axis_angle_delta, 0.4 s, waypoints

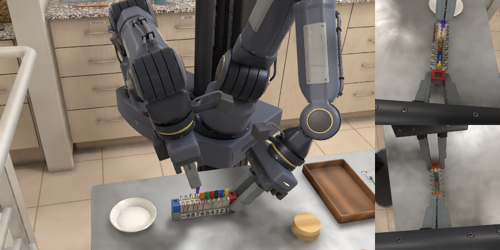R 381 331 91, -21 15 -97, 59 81 0, 1. L 315 380 23, 54 -39 -75, -59 -81 0, 19. Camera 784 678 557, -62 -56 -55, -68 74 1

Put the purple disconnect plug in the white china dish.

right position: 0.3 -0.3 0.1; rotation: 0.44 0.17 -0.88 2.3; gripper: 0.0
left position: -0.1 0.1 -0.1; rotation: 0.74 0.61 0.28 0.3; gripper: 0.0
